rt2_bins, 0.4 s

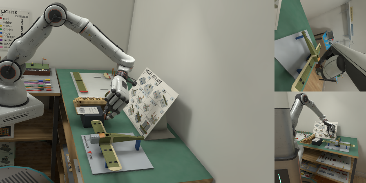R 302 -460 149, -55 18 -82, -40 -91 7, 4, tips 20 50 176, 23 86 178, 9 64 89, -15 61 79, -31 59 72. Base. Camera -599 -1291 793, 74 56 -38, 64 -75 16

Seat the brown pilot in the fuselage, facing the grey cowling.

0 86 73 125 130 128 109 255 128 128 128 128 128 128 128 128 128 128 128 128 128 128 128 128 128 128
